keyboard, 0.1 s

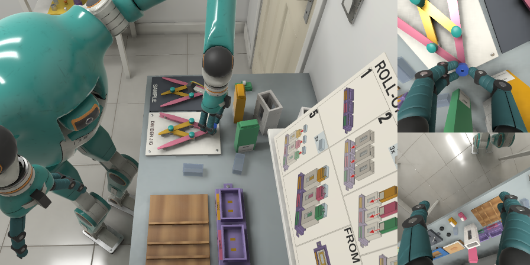R -283 613 244, 0 100 0, 49 0 87, 126, tips 0 -75 146, 12 74 147, -12 74 147. L 38 780 586, -2 100 -2, 52 2 85, 17, tips 0 17 145, 12 -18 147, -12 -16 146. Base. Camera 823, 0 81 58, 100 1 0

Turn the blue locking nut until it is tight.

L> d1 s1 e11 x15
